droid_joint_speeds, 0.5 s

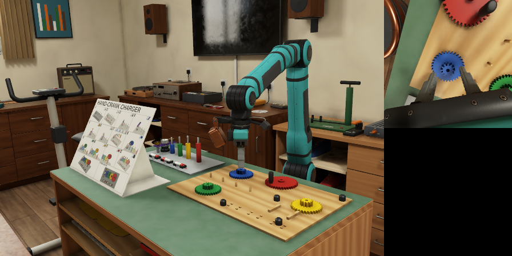R joints -18 2 106 0 72 64, 638 188 59, 0 0 -100, 72 69 0, 49. Camera 1468 1043 446, -58 -79 -22, -80 60 -4

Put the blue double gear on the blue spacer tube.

[0.00, 0.02, 0.04, 0.00, -0.06, 0.01, 0.56]
